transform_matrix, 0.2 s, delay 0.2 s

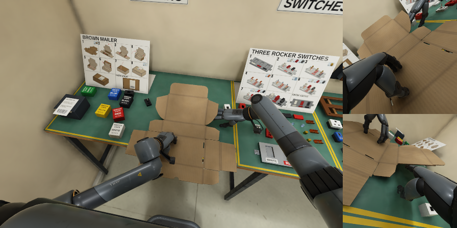R 616 -171 834, 3 15 -99, 24 96 16, 75, tips 21 57 116, 33 143 97, 6 153 102, -22 144 97. L 440 75 840, 2 -13 -99, -98 18 -4, 61, tips 16 -10 124, 27 -87 125, 6 -87 123, -16 -86 121. Base. Head 10 52. Camera 122 12 1514, 61 11 -79, 17 -98 0
right matrix: -0.971 0.239 0.031 0.616 0.241 0.958 0.154 -0.171 0.007 0.157 -0.988 0.834; gripper: 0.075; thumb: 0.021 0.057 0.116; index: 0.033 0.143 0.097; middle: 0.006 0.153 0.102; ring: -0.022 0.144 0.097
left matrix: -0.186 -0.982 0.018 0.440 -0.975 0.182 -0.127 0.075 0.121 -0.041 -0.992 0.840; gripper: 0.061; thumb: 0.016 -0.010 0.124; index: 0.027 -0.087 0.125; middle: 0.006 -0.087 0.123; ring: -0.016 -0.086 0.121
base: 0.000 0.000 0.000
head: 0.175 0.907

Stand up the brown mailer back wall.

right matrix: -0.986 0.162 0.026 0.618 0.164 0.966 0.202 -0.143 0.008 0.203 -0.979 0.852; gripper: 0.076; index: 0.033 0.146 0.092; ring: -0.022 0.145 0.097
left matrix: -0.181 -0.983 -0.007 0.436 -0.975 0.180 -0.129 0.078 0.128 -0.016 -0.992 0.824; gripper: 0.064; thumb: 0.017 -0.007 0.124; middle: 0.006 -0.087 0.124; ring: -0.016 -0.088 0.121
